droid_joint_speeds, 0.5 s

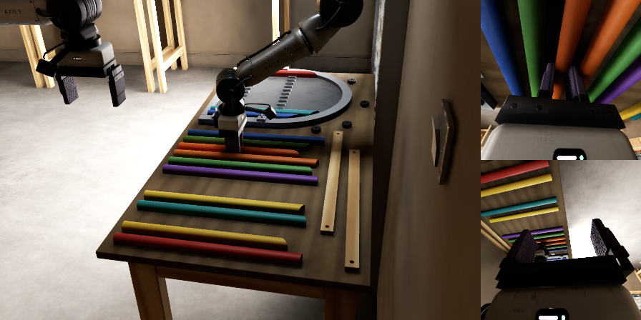R joints 65 7 -85 92 65 -92 84, 443 74 298, 0 0 -100, 0 -100 0, 94. L joints -3 53 -73 113 12 -61 -17, 117 259 23, -1 0 -100, 100 0 -1, 22. Torso joints 619. Base. Camera 1254 589 669, -83 -23 -50, -24 97 -6

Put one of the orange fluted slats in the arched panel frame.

[0.00, 0.00, 0.00, 0.00, 0.00, 0.00, 0.00, 0.00, -0.01, 0.07, 0.01, 0.16, 0.01, -0.09, 0.02, 1.00, 0.000, 0.000, 0.000, 0.000]
